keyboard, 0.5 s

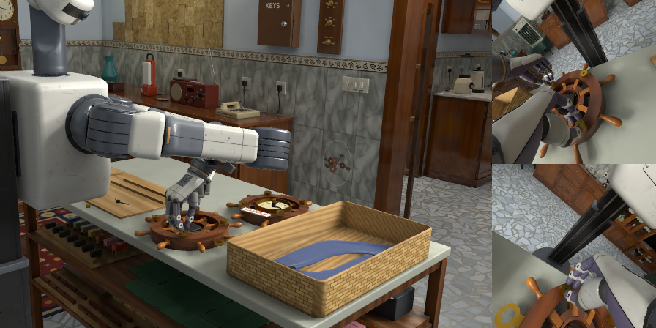R -154 528 1369, -1 100 1, -76 0 -65, 8, tips 15 35 125, 24 58 126, 6 58 125, -10 40 66, -21 39 59. L -138 530 1569, 0 100 0, 33 0 94, 8, tips 15 -35 124, 24 -58 125, 7 -58 126, -10 -40 66, -22 -39 60. Base. Camera 599, 1 25 97, 100 -3 0

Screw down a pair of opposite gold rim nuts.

R> f8 q36 x1 L> f8 q36
